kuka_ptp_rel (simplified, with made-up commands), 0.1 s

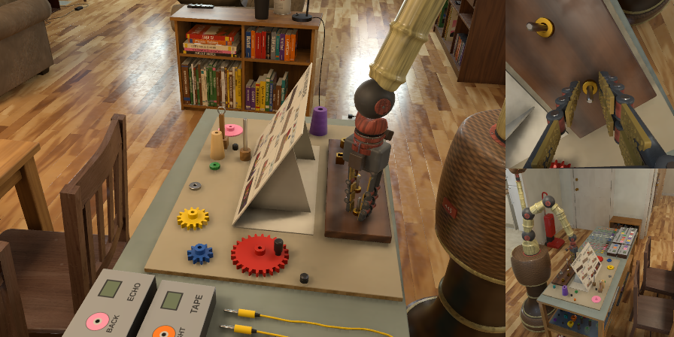R joints -3 10 41 108 0 21 -35, 462 21 58, 0 0 -100, -61 79 0, 31. Torso joints 248. Base. Camera 886 885 751, -16 -83 -53, -98 19 0

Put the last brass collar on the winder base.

PTP_REL {A1 -0.02, A2 -1.47, A3 -0.84, A4 0.75, A5 0.01, A6 1.56, A7 0.01}
GRIP(31.1)
